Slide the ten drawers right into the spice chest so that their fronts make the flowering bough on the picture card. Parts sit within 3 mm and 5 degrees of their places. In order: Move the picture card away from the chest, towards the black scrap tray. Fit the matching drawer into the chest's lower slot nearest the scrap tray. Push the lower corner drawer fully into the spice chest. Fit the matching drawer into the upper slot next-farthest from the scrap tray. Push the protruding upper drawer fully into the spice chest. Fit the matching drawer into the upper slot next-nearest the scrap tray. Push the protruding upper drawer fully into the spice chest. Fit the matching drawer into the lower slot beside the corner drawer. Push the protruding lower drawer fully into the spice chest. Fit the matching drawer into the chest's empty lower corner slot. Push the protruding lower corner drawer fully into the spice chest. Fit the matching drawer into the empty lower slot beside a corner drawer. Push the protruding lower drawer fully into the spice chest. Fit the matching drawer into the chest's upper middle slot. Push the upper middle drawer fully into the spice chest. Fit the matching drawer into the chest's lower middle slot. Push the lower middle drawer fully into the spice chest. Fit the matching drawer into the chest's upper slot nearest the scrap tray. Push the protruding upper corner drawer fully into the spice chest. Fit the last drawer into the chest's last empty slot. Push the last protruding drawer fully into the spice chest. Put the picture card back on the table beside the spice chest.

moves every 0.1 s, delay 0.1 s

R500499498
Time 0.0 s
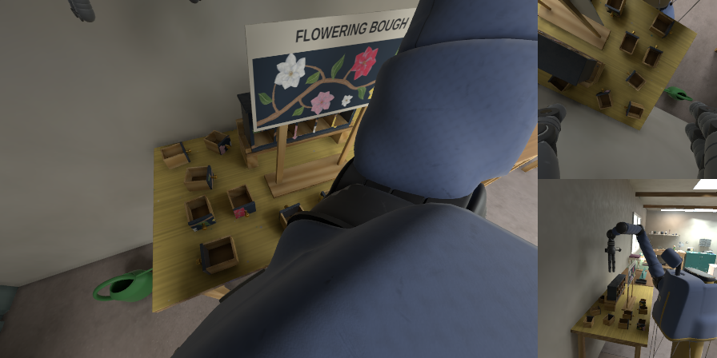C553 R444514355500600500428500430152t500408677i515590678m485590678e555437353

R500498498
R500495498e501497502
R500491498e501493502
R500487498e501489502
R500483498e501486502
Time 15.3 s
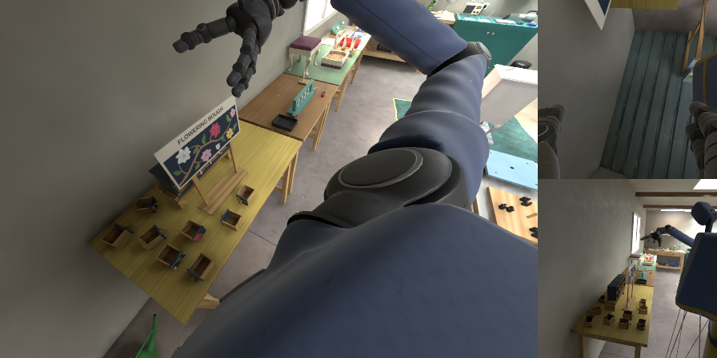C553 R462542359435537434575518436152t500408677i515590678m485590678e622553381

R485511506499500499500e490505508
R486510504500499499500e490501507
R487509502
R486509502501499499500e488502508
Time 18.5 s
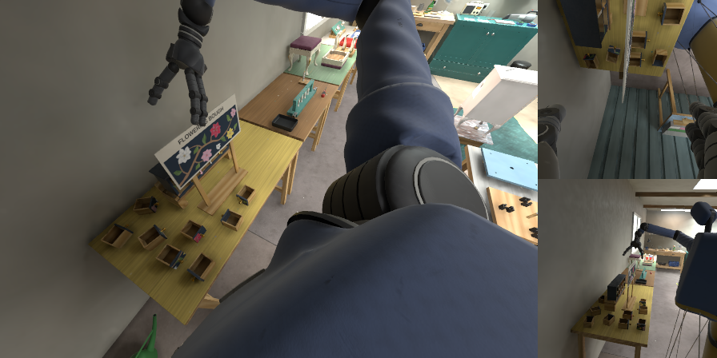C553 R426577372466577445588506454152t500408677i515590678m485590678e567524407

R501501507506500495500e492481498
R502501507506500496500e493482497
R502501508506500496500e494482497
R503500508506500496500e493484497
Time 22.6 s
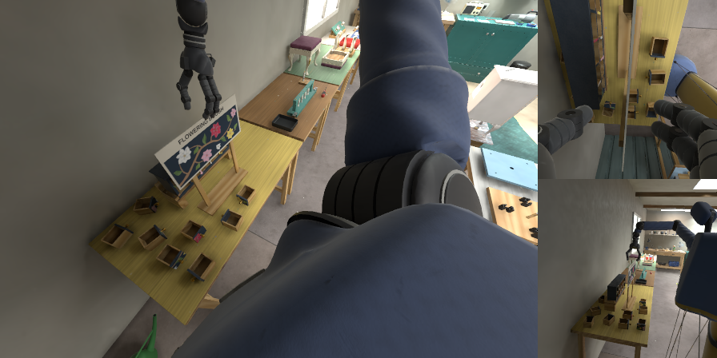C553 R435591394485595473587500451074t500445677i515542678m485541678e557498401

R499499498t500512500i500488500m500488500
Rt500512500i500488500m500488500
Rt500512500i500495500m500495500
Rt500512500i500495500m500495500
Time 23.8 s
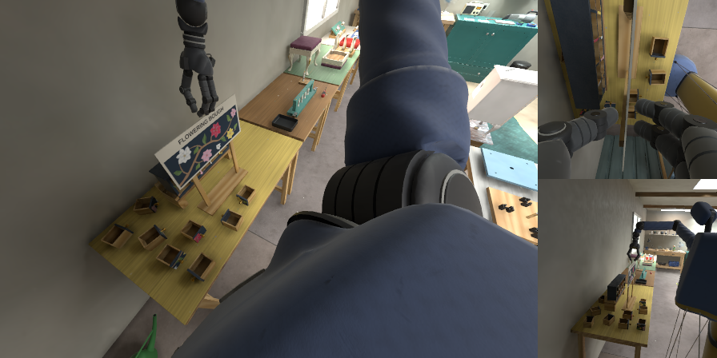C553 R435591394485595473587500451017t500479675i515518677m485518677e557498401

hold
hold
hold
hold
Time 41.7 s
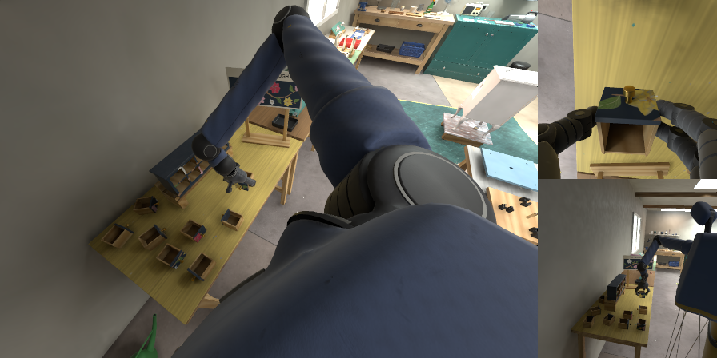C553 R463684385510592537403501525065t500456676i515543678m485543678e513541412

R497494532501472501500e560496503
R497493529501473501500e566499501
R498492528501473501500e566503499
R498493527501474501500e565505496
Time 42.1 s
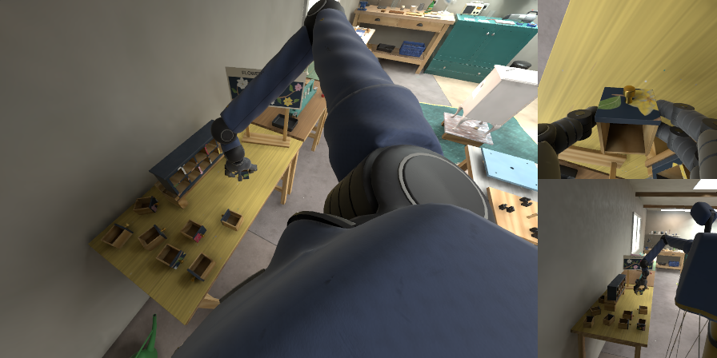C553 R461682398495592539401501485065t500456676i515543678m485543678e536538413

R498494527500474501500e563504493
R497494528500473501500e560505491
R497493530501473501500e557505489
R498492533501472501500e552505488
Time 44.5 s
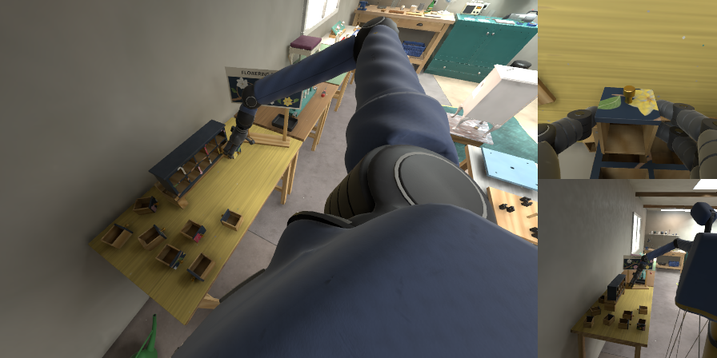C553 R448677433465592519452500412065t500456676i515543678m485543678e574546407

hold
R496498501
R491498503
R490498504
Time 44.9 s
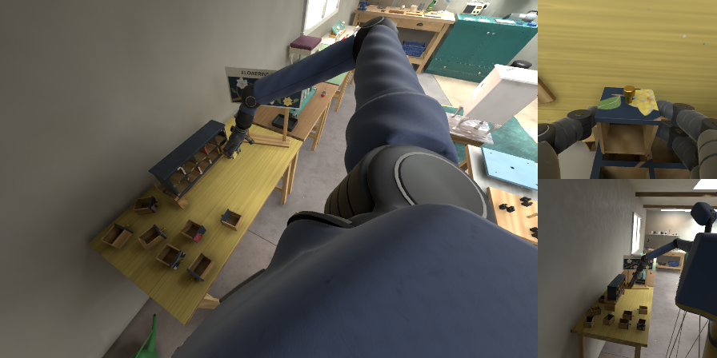C553 R446677434465592519452499412065t500456676i515543678m485543678e573546408

R491498504
R490498503
R488498504
R487497506
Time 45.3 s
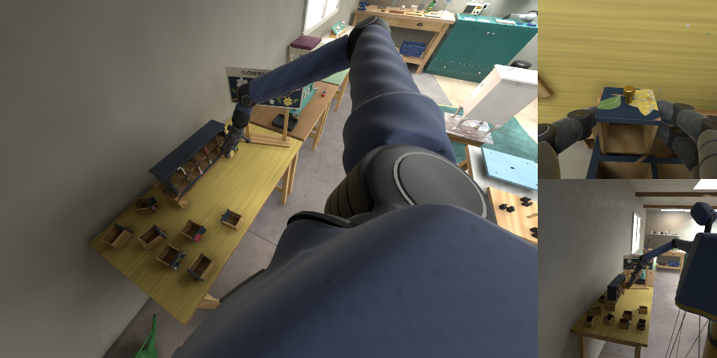C553 R442677436465592519452499412065t500456676i515543678m485543678e569546409

R486497506
R489498504
R493499502
R497498500
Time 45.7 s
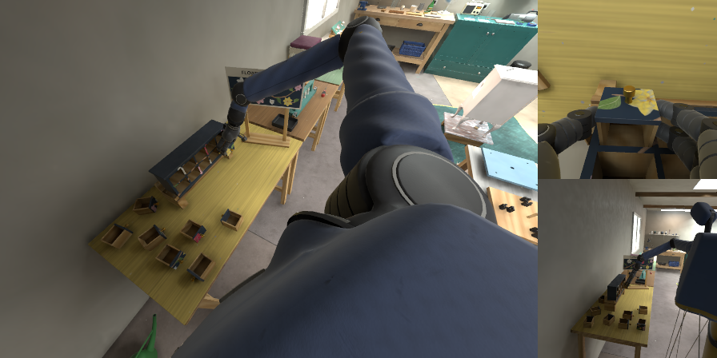C553 R437677439465592519452500412065t500456676i515543678m485543678e563546410

R499498499
hold
hold
Rt500507499i500495500m500494499
Rt500499500i500499500m500499500
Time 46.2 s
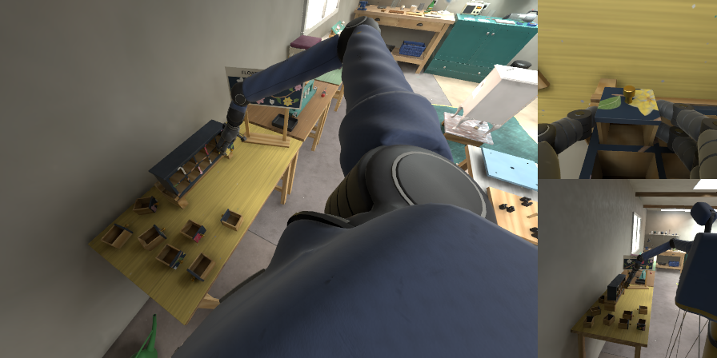C553 R436677439465592519452500412065t500456676i515543678m485543678e562546410

Rt500499500i500502500m500502500
Rt500498500i500503500m500503500
Rt500497500i500504500m500504500
Rt500495500i500505500m500505500
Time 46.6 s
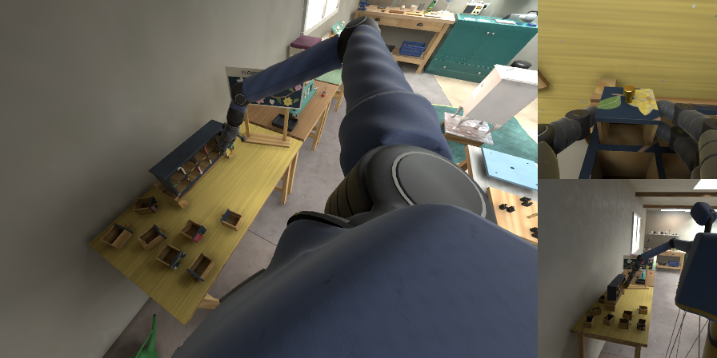C553 R436677439465592519452500412070t500454676i515546678m485546678e562546410

Ri500503500m500503500
hold
hold
hold
R503498497e500498500
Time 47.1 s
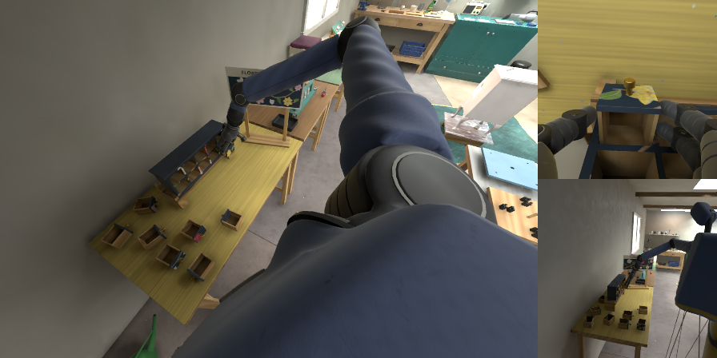C553 R436677439465592519452500412077t500449676i515549678m485549678e562546410

R509499494500499499500
R518501489499499499500
R527505484499500498500
R533507487499500497500
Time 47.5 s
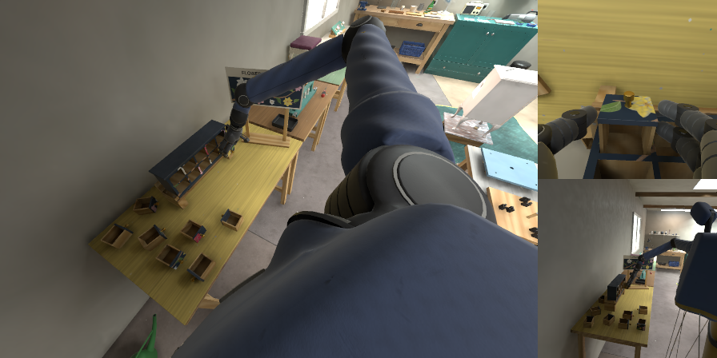C553 R442679436466592518452499412077t500449676i515549678m485549678e566546410

R535507495499500497500e527513493
R532507506499500497500e524513493
R525507515
R512504519
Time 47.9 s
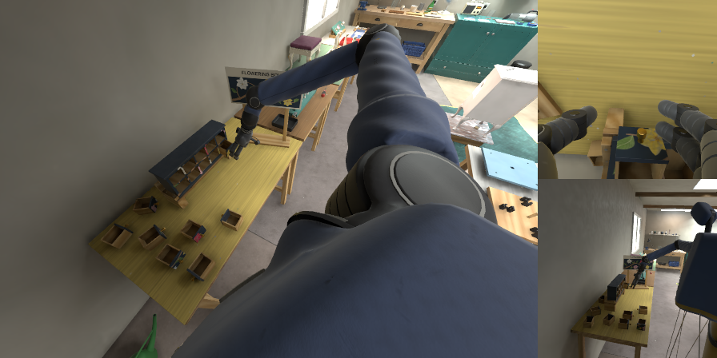C553 R456682436470594517452500412077t500449676i515549678m485549678e576549407

R501502516
R491497512
R484493510
R480492509
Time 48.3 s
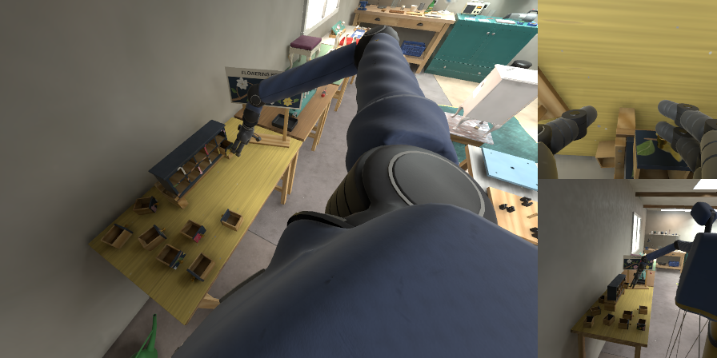C553 R455683443470594516453500412077t500449676i515549678m485549678e576550407

R479492509
R482494509e480497505
R486496506
R490497504
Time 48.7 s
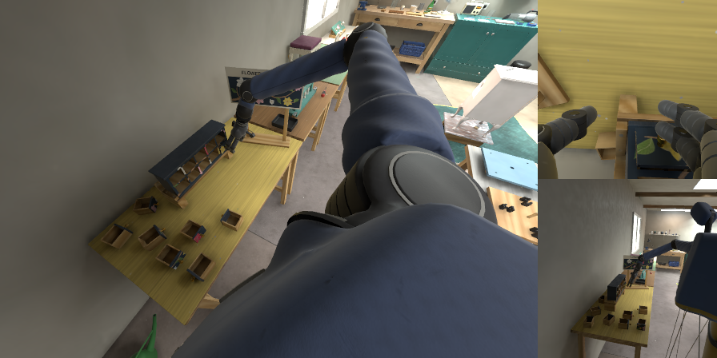C553 R447681448470594516453500412077t500449676i515549678m485549678e568549409

R493498502
R498498499
R505498496
R507498495
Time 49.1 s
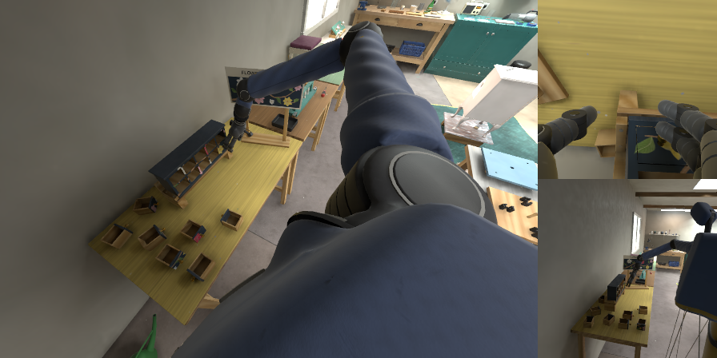C553 R446681449470594516453500412077t500449676i515549678m485549678e565549410

hold
hold
R500499498
hold
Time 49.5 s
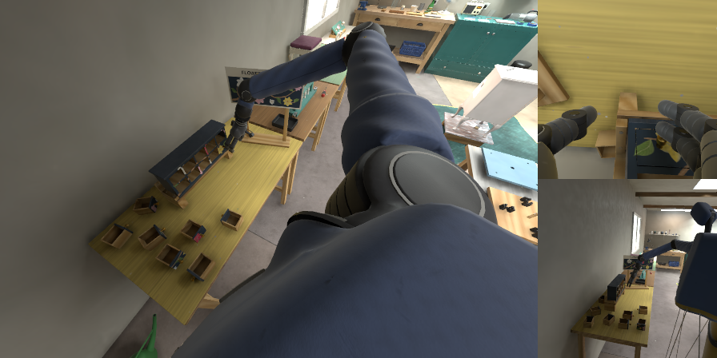C553 R447681448470594516452500412077t500449676i515549678m485549678e567549409

hold
R508498491500497500500t500497500i500503500m500503500
R515499481500493500500
R514500468501483500500
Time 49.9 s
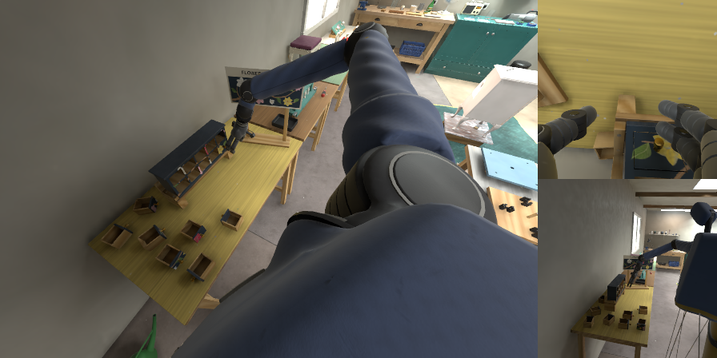C553 R450681445470594515455500411080t500448676i515550678m485550678e569549409

R507500459501474501500m500501500e516499495
R500500455500467501500e506496498
R495501454500462500500
R494501456500460500500
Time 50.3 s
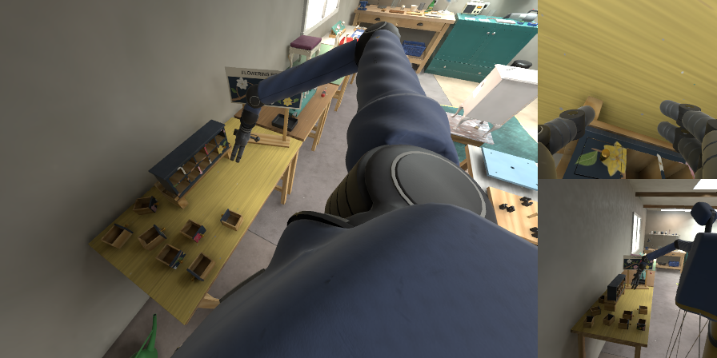C553 R451682428465594503494501400083t500446676i515551678m485552678e575549407

R497502458499459500500
R498500461499459501500e489504504
R498500462499459501500e482505505
R498500462500458500500e473498508
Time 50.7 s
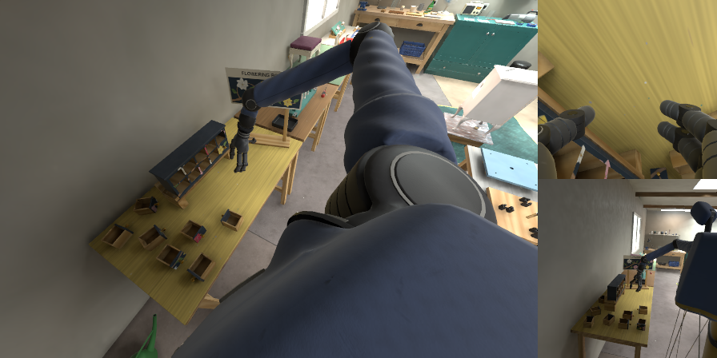C553 R450683410469593482552501415083t500446676i515552678m485552678e572548408

R496499462500458500500e464493509
R495499463499459499500e461500509
R495499463499458499500e457501509
R495500462499458499500e448495507
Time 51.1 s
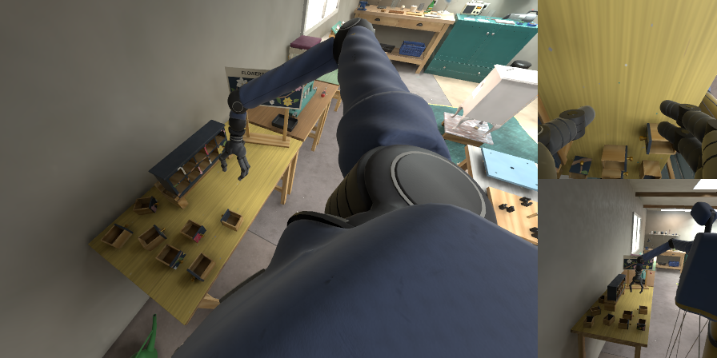C553 R450683394485593467592501462083t500446676i515552678m485552678e559547411

R494500461499458499500e442491506
R495502461500459499500e446500504
R495502460500459499500e446504502
R496503457499459499500e440498499
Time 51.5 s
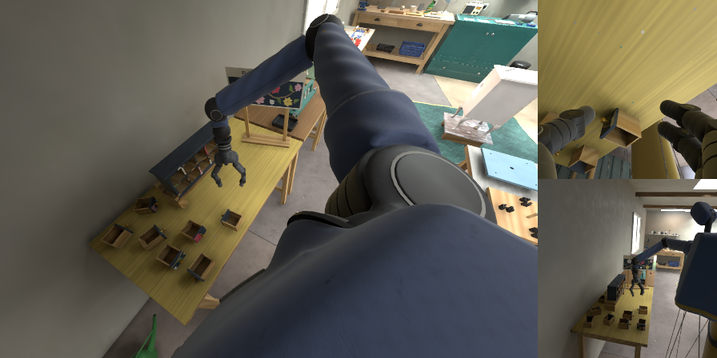C553 R449684378508593464597500523083t500446676i515552678m485552678e538545413

R495501454499460499500
R495499452500461499500
R496497450500462499500
R497502454500468499500
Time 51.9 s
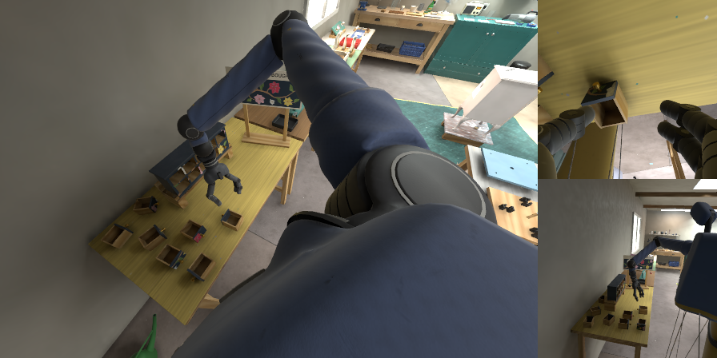C553 R448685359528592474567500574083t500446676i515552678m485552678e511543411

R498509462500476499500
R499514476500485500500
R500514488500494500500
R501509496500499500500
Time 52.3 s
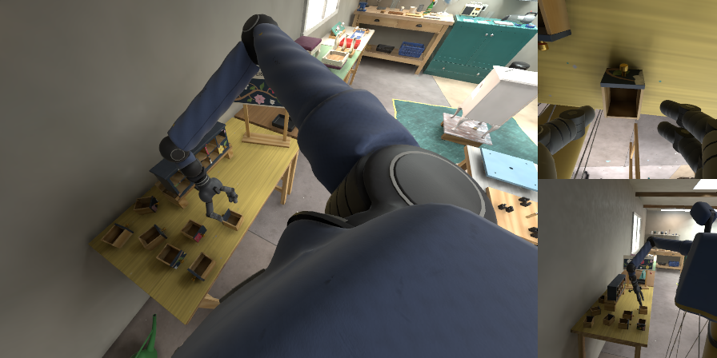C553 R447689347536592484540500591083t500446676i515552678m485552678e491544407

R500503498
hold
R499498498500500500500
hold
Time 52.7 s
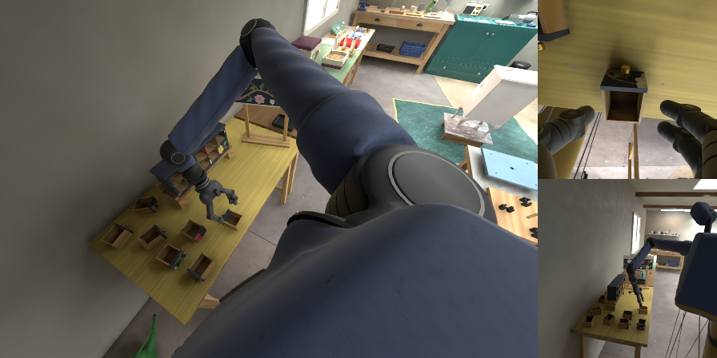C553 R447691346536592484540500591083t500446676i515552678m485552678e489546406

hold
R499506497
R498515496e493511498
R498523495e490516498
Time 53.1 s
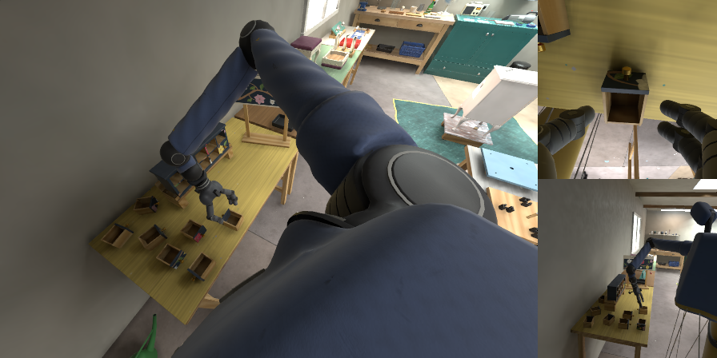C553 R447693346536592484540500592083t500446676i515552678m485552678e489547406

R498527496t500501500i500499500m500499500e492520497
R500524497t500505500i500497500m500497500e495519498
R500517499t500501500i500499500m500499500
R500509498t500505500i500496500m500496500
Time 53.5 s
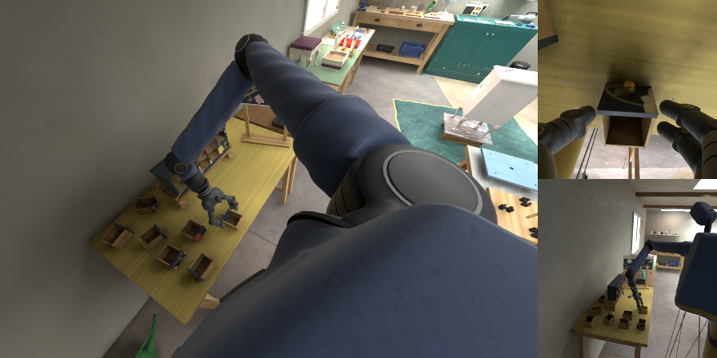C553 R447704345536592484540500592079t500449676i515550678m485551678e485554405

Rt500499500i500501500m500499500
Ri500501500m500500501
R500498499t500504500i500496500m500496500
Rm500495500
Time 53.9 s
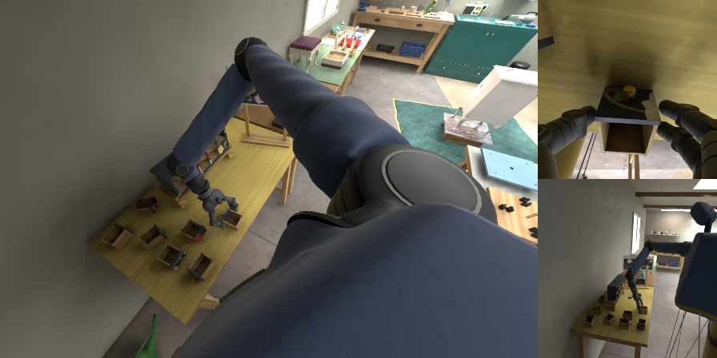C553 R446705345536592484540500592078t500449676i515550678m485549678e484556405

Ri500495500
Rt500505500i500495500m500495500
Rt500501500i500499500m500499500
Rt500506499i500495499m500495499
Rt500512498i500491499m500491499
Rt500517497i500488498m500488498
R500498499
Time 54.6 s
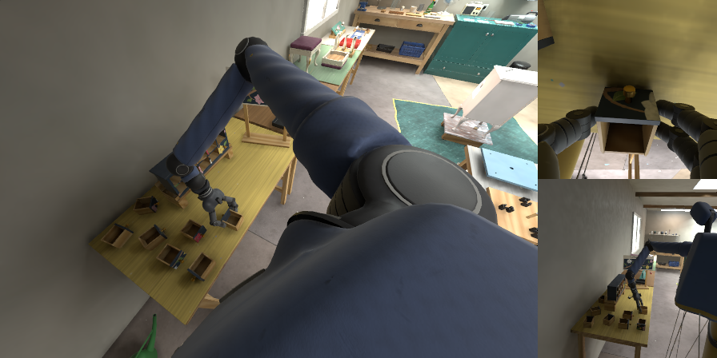C553 R446705345536592484540500592065t500456676i515544678m485543678e485556405

R500492499t500517497i500487498m500486498
R500484498t500516497
R500475498m500487498
R500470498t500515497i500488498
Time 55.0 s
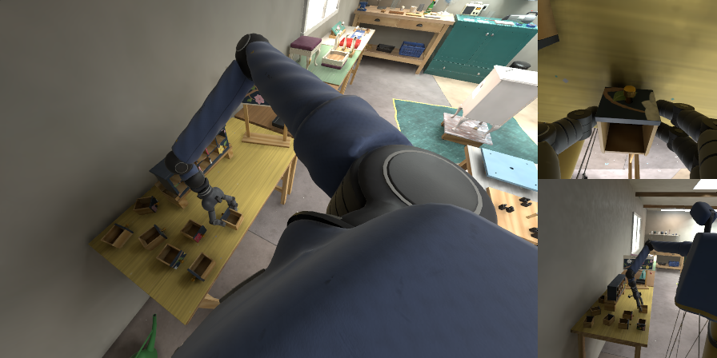C553 R446702345536592484540500592065t500456676i515543678m485543678e485554405

R500474499m500488498
R500481499t500514498
R500489499i500489499
hold
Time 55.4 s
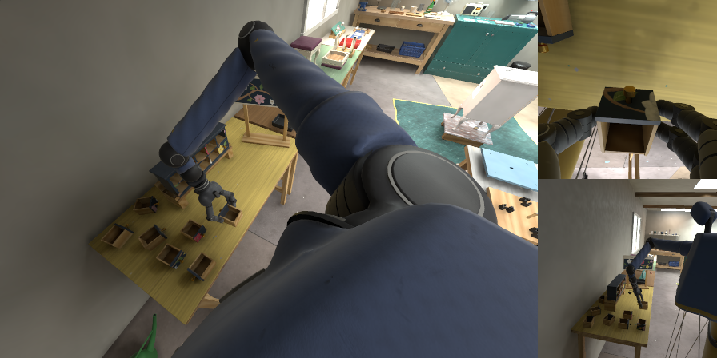C553 R446692345535592484540500592065t500456676i515543678m485543678e488547406

hold
hold
R499489500500504500500
R499479502500510500500e517488505
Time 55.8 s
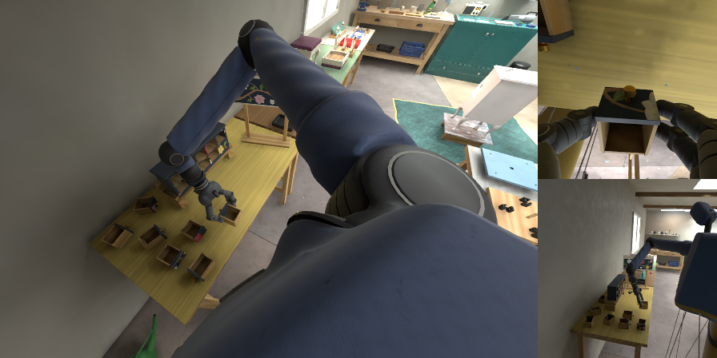C553 R446691345536592484541500591065t500456676i515543678m485543678e488547406

R497475508500521500500e532489509
R494478513500532500500e547497513
R492482517499539500500e556505513
R491485518499542500500e558508511
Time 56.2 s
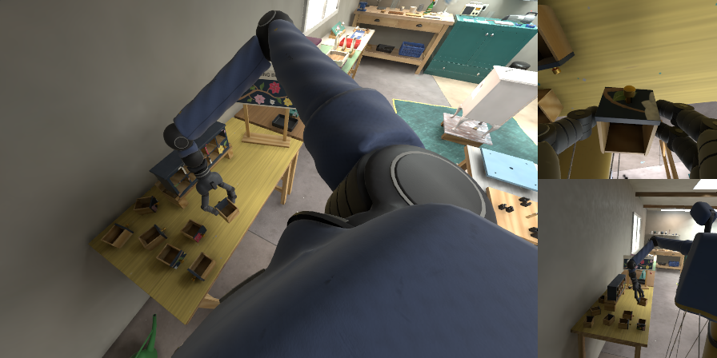C553 R444682349527592473571500570065t500456676i515543678m485543678e501543410

R491488517499543500500
R491488516499543500500
R493488514500543500500
R493487513500544500500
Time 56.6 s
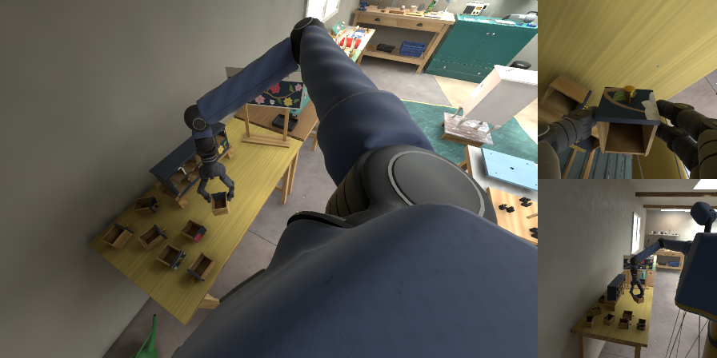C553 R439677356506592461599500514065t500456676i515543678m485543678e526547413

R494487512500544501500
R494488512500543501500t500514498m500489499
R494488511500543501500e543504496
R493489511499543501500e536502495
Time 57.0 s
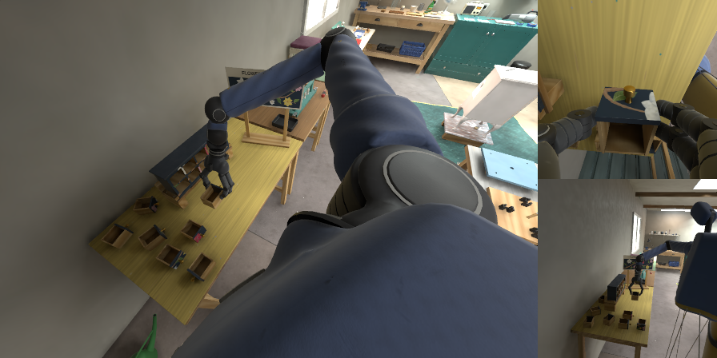C553 R435672362481592466587500451065t500456676i515543678m485543678e549553413

R491488511499544500500m500489498e530504496
R492489511500544500500e520506496
R491487512500543500500e512503498
R491485513500543501500e503498499
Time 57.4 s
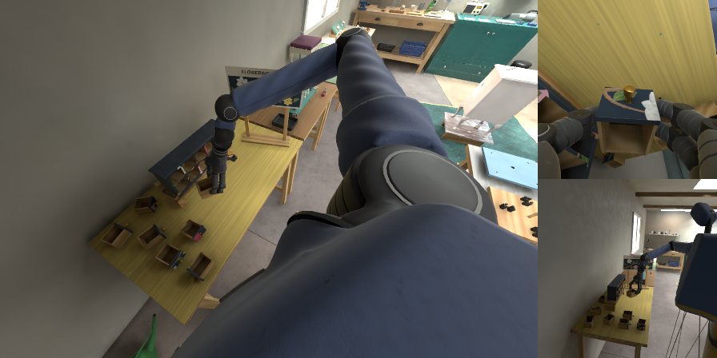C553 R431667368464592485539500408065t500456677i515543678m485543678e560554411

R491488511500542500500e495509502
R489486512500540500500e487522501
R487489512500536500500e478518503
R484491512500532500500
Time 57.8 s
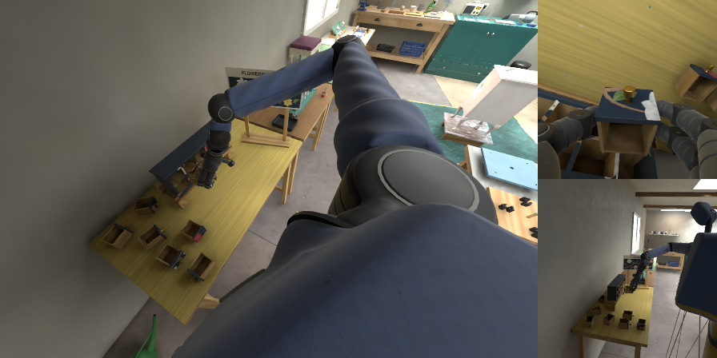C553 R427662376462592508479500402065t500456677i515543678m485543678e557557412

R483494510501522499500
R484496508501510499500
R490498504500503499500
hold
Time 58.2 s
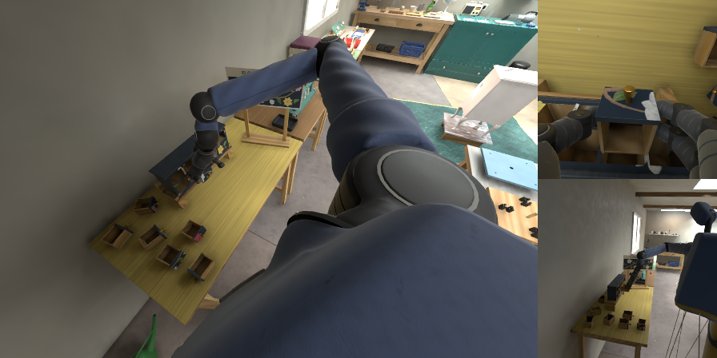C553 R421661381466592518453500412065t500456677i515543678m485543678e545558413

R501498498501500500500
hold
hold
hold
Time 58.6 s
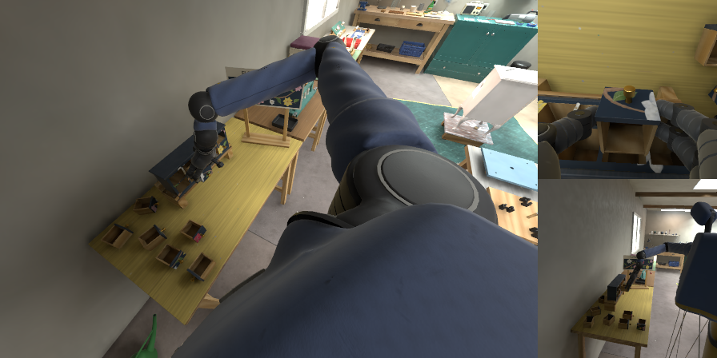C553 R420660381466592519453501412065t500456677i515543678m485543678e543558413

hold
hold
R496498501
R492497503
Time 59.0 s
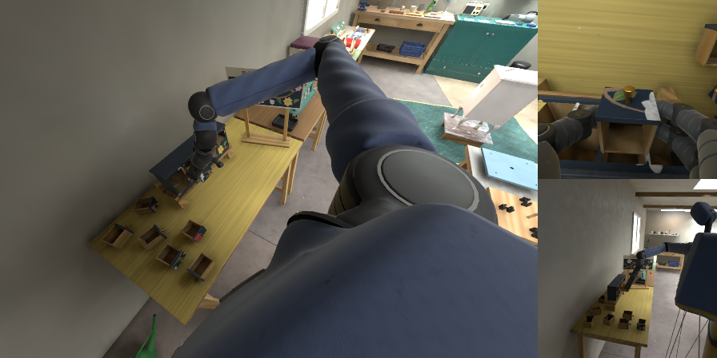C553 R420661381466592519453501412065t500456677i515543678m485543678e543557413

R489498504
R489498505
R488498505
R488498505
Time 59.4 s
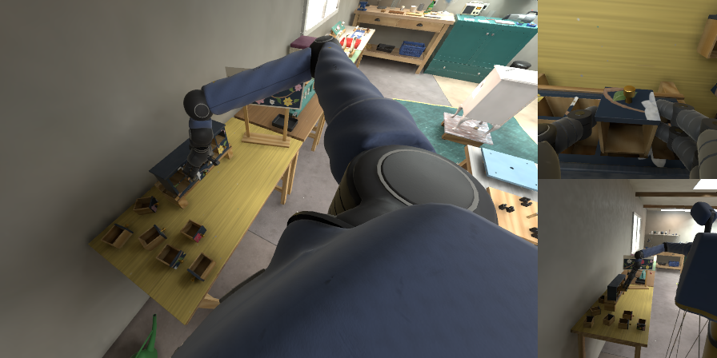C553 R416660384466592519453501412065t500456677i515543678m485543678e540558413

R487498505
R486498506500500501500
R488499505
R492499502e497498500
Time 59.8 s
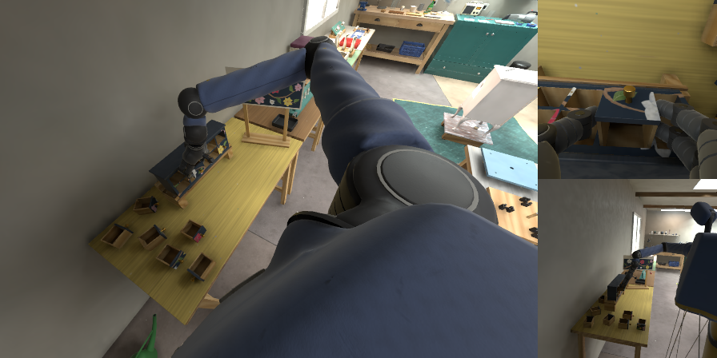C553 R410660387466592519453500412065t500456677i515543678m485543678e536558413

R496498500e500499500
Re501500499
hold
hold
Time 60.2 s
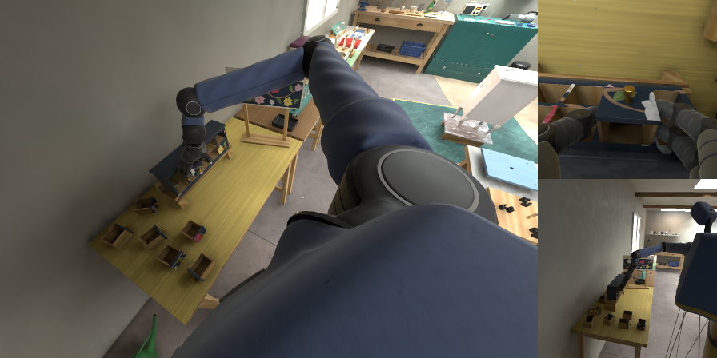C553 R408661387465592519453500412065t500456677i515543678m485543678e535558413

Rt500510498i500492499m500492499
Rt500503500i500497500m500497500
Rt500499500i500501500m500501500
Rt500498500i500502500m500502500
Rt500497500i500504500m500504500
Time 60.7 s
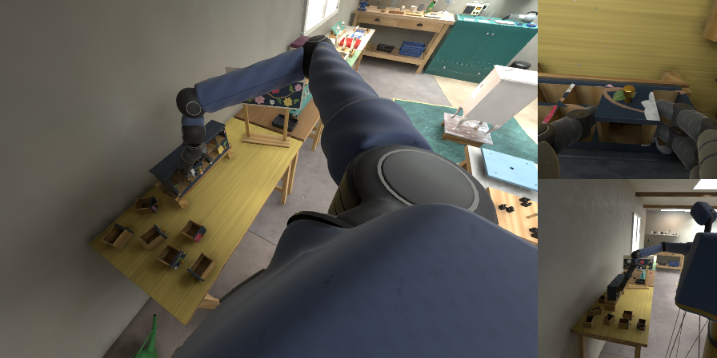C553 R408661387465592519453500412068t500454677i515544678m485544678e535557413

Rt500496500i500504500m500504500
Rt500496500i500504500m500504500
hold
hold
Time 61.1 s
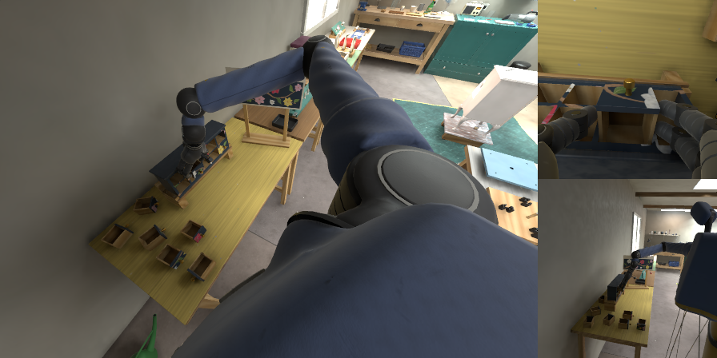C553 R408661387465592519453500412076t500450677i515549678m485548678e535557413

hold
R501499498
R506499495500500499500
R513500492
R522503487499500498500
R530507485498500498500
